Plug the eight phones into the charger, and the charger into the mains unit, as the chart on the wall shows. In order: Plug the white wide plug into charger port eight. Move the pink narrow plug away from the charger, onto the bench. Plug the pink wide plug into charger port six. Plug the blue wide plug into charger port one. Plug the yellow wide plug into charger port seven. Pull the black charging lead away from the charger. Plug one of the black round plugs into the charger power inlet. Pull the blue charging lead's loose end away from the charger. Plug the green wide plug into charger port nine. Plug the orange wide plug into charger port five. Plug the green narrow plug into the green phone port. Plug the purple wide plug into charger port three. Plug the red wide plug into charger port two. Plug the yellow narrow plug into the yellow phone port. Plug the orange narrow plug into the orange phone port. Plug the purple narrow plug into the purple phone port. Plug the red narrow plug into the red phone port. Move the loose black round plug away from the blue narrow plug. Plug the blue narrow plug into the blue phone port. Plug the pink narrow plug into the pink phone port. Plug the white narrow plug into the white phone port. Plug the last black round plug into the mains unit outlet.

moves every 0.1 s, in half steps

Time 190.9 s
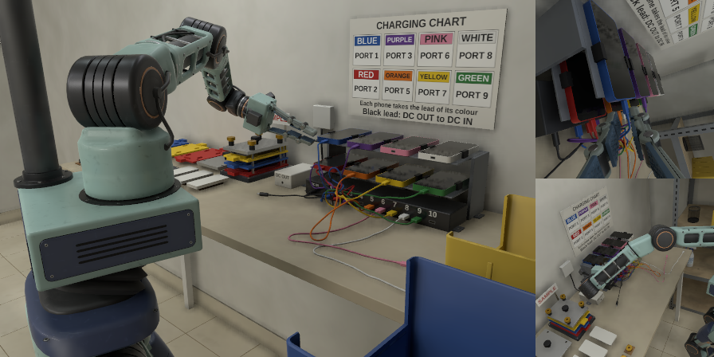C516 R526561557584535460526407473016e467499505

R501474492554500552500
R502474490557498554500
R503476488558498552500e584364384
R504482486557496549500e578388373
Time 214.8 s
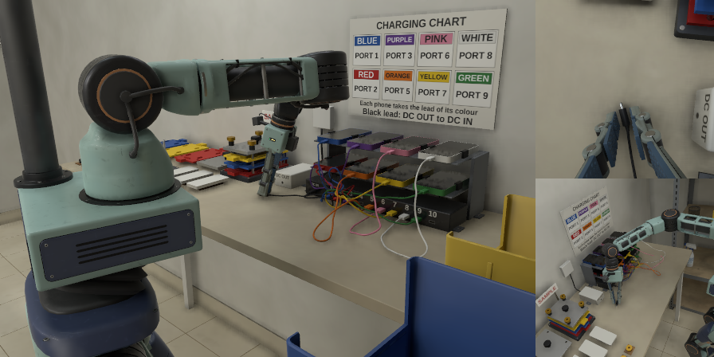C516 R496597558473596511538501593018e526517464

R501504498
hold
hold
hold
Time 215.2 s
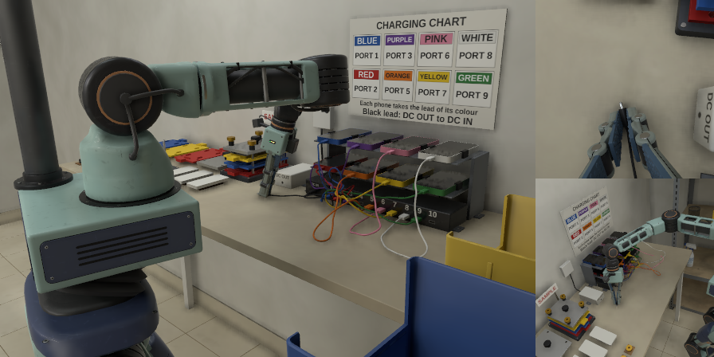C516 R496598558473596511538500593010e527518464

R499498502
R498488505500502500500
R499478508500508500500
R500480509500530500500
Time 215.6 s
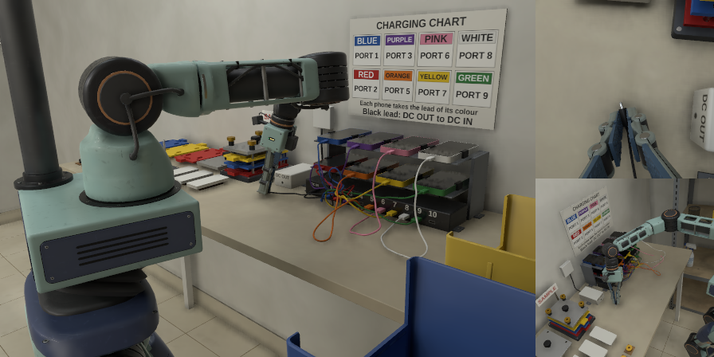C516 R496595559473596511540500592009e526516464

R500488509500556500500e511480481
R500494511500570500500e511482481
R500494511502572501500
R499494513502574501500
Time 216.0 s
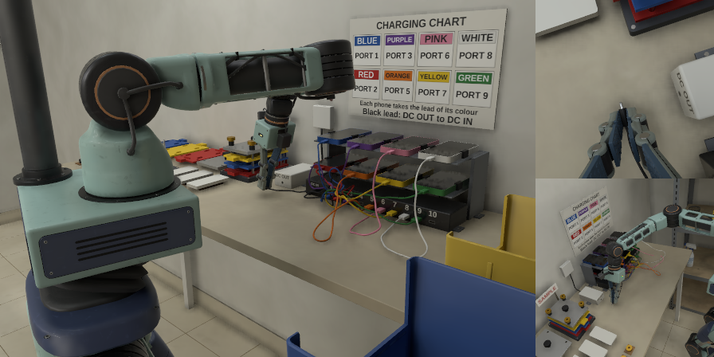C516 R496593561482596523578500562009e528511461

R499494513500574500500e493464506
R498492514499574502500e486464516
R499492517499576502500e481464524
R502494516500576500500e478472530
